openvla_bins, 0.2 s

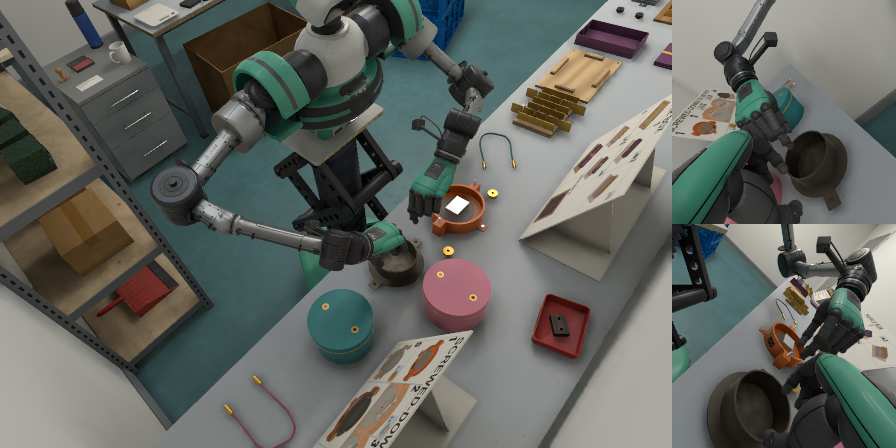R 121 66 1015, 34 52 78, 64 -74 21, 28, tips 15 17 124, 15 77 125, 6 43 74, -10 40 66, -22 39 59. L 201 -23 1036, 5 77 63, 69 -49 54, 20, tips 15 -22 124, 15 -71 125, 6 -44 74, -10 -40 66, -21 -40 59. Base. Camera 1778, -13 -62 -77

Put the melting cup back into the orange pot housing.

120 141 131 127 127 127 76 128 128 128 128 128 128 128 128 128 128 128 128 128 128 128 116 148 136 127 129 130 54 128 128 128 128 128 128 128 128 128 128 128 128 128 128 128 128 128 128
